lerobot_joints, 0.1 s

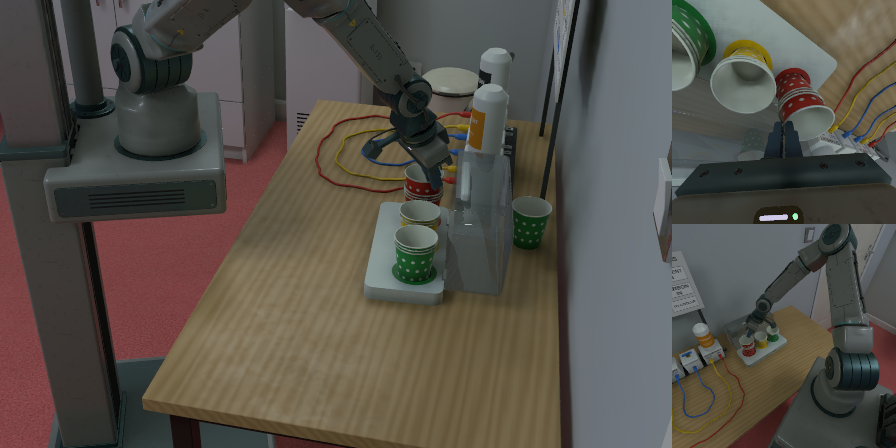R joints 59 49 49 119 -49 16 2, 549 -101 131, 36 25 -90, -32 94 13, 4. Torso joints 550. Base. Camera 163 -1371 856, 14 84 -53, 99 -15 2
{"j1.pos": 59.4, "j2.pos": 48.7, "j3.pos": 48.6, "j4.pos": 118.7, "j5.pos": -48.9, "j6.pos": 15.6, "j7.pos": 2.5, "grip.pos": 3, "t1.pos": 550.0, "forward.pos": 0.0, "left.pos": 0.0, "turn_left.pos": 0.0}

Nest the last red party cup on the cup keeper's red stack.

{"j1.pos": 57.9, "j2.pos": 49.5, "j3.pos": 46.1, "j4.pos": 118.6, "j5.pos": -49.8, "j6.pos": 13.7, "j7.pos": 3.0, "grip.pos": 14, "t1.pos": 550.0, "forward.pos": 0.1, "left.pos": 0.0, "turn_left.pos": 0.0}
